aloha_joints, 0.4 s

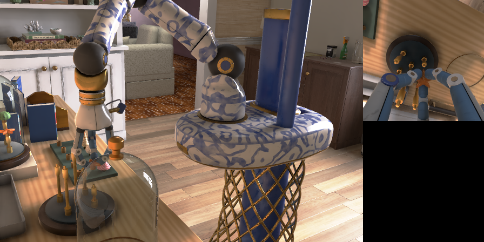R joints -140 -52 -115 110 -57 59 -29, 492 58 158, 0 0 -100, 15 99 0, 15, tips 0 -11 146, 9 5 146, -22 12 146. Torso joints 586. Base. Camera 731 856 547, -49 -81 -33, -86 51 4
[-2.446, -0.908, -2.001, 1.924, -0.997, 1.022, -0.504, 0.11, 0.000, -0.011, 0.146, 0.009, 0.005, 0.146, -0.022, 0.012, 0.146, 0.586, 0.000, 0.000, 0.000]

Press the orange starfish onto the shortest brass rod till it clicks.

[-2.455, -0.914, -2.004, 1.919, -1.003, 1.017, -0.499, 0.00, 0.000, -0.004, 0.142, 0.001, 0.001, 0.142, -0.012, 0.005, 0.142, 0.586, 0.000, 0.000, 0.000]
